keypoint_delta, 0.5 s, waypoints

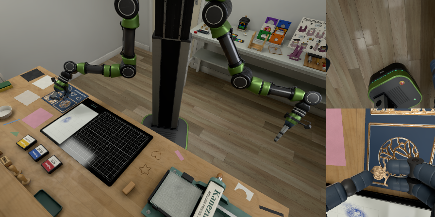R -639 834 875, -33 94 -9, 42 23 88, 15, tips 0 -17 128, 12 15 130, -12 15 130. L 724 811 631, 1 100 -1, -75 0 -66, 126, tips 0 75 145, 12 -74 147, -12 -74 147. Base. Camera 898, 3 71 70, 100 -4 0

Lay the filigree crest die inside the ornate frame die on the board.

R386525566562520531551506506t500506497i500496498m500496498 L500500500 B500500500
